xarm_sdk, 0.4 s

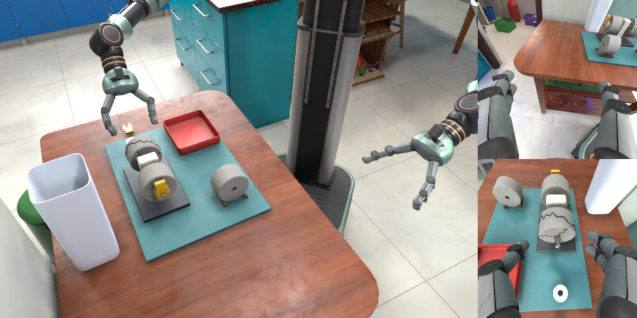R 507 -371 139, 52 55 -65, 76 -65 7, 89, tips 0 -54 145, 12 52 147, -12 52 147. L 448 274 119, 70 -56 -44, -61 -79 4, 126, tips 0 75 145, 12 -74 147, -12 -74 147. Base. Camera 1097 188 731, -66 -29 -69, -38 92 -3
right.set_servo_cartesian([507.4, -370.8, 139.3, 174.0, -49.0, 54.1])
right.set_gripper_position(599)
right.move_thumb(0.0, -53.6, 145.5)
right.move_index(11.5, 52.4, 146.6)
right.move_middle(-11.5, 52.3, 146.7)
left.set_servo_cartesian([447.6, 273.9, 119.3, 174.1, -64.0, -32.1])
left.set_gripper_position(850)
left.move_thumb(0.0, 75.2, 145.4)
left.move_index(11.5, -74.1, 146.5)
left.move_middle(-11.5, -74.1, 146.5)
base.move(0.0, 0.0, 0.0)

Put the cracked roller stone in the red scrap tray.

right.set_servo_cartesian([510.8, -367.6, 137.1, 174.0, -49.8, 54.0])
right.set_gripper_position(613)
right.move_thumb(0.0, -56.1, 145.5)
right.move_index(11.5, 55.1, 146.5)
right.move_middle(-11.5, 55.0, 146.7)
left.set_servo_cartesian([447.4, 274.2, 119.3, 174.1, -64.1, -32.1])
base.move(0.0, 0.1, 0.0)
